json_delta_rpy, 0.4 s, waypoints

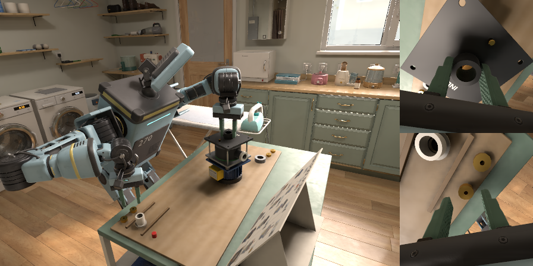R 318 -364 64, 0 0 -100, -69 -72 0, 42. L 546 -21 239, 0 1 -100, -99 -14 0, 38. Base. Camera 931 -845 633, -49 78 -39, 86 52 -5

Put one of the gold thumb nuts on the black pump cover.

{"right": {"position": {"x": -0.3, "y": 0.9, "z": -5.8}, "rotation": {"roll": -0.2, "pitch": 0.0, "yaw": 0.1}}, "left": {"position": {"x": -2.8, "y": 4.9, "z": 0.9}, "grip": 0.25}, "base": {"forward": 0.0, "left": -0.2, "turn_left": 0.0}}
